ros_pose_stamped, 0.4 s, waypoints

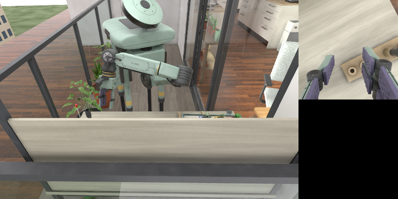R 428 -343 213, 22 -27 -94, -79 -62 -1, 44. Base. Camera 1230 -437 807, -74 31 -59, 40 92 -3
pose: {position: {x: 0.4282, y: -0.3430, z: 0.2128}, orientation: {x: 0.884, y: -0.432, z: 0.160, w: 0.073}}
gripper: {position: 0.0436}
base: {forward: 0.0000, left: 0.0000, turn_left: 0.000}

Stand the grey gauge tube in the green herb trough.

pose: {position: {x: 0.3324, y: -0.4331, z: 0.1862}, orientation: {x: 0.789, y: -0.593, z: 0.130, w: 0.095}}
base: {forward: -0.0001, left: 0.0000, turn_left: 0.000}
